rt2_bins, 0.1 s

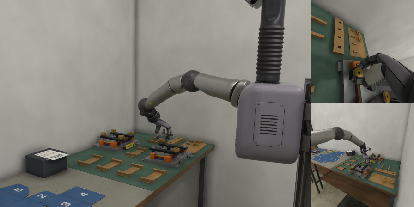R 487 -454 922, 0 0 -100, -83 -55 0, 26, tips 13 16 105, 19 54 105, 5 54 105, -8 36 47. Base. Camera 106 853 1307, 31 -94 -15, -95 -31 2

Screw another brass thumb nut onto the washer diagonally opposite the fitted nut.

0 127 125 128 128 128 128 162 129 127 128 128 128 128 128 130 128 128 128 128 128 128 128
